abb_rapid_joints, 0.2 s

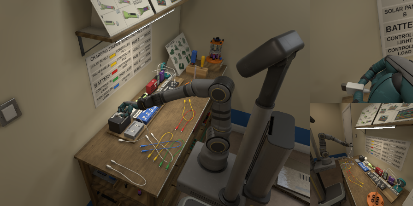R joints -16 -1 -16 124 -78 -22 133, 534 103 302, 34 76 -56, 91 -41 1, 1, tips 13 28 91, 16 46 93, 5 38 53. Torso joints 571. Base. Camera -15 756 1002, 38 -71 -60, -88 -47 0
MoveAbsJ [-15.5,-0.7,-16.1,123.6,-77.7,-22.0,133.0], vmax, fine, tool0;
g_MoveTo 0.7;
Set_thumb [12.6,28.2,91.3];
Set_index [15.6,45.5,93.2];
Set_middle [5.1,37.6,53.0];
Set_torso [571.5];
Set_base [0.0,0.0,0.0];

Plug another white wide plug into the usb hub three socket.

MoveAbsJ [-12.8,-4.9,-18.2,120.7,-100.0,-34.7,149.3], vmax, fine, tool0;
g_MoveTo 0.0;
Set_thumb [18.6,53.7,73.1];
Set_index [21.5,22.5,72.7];
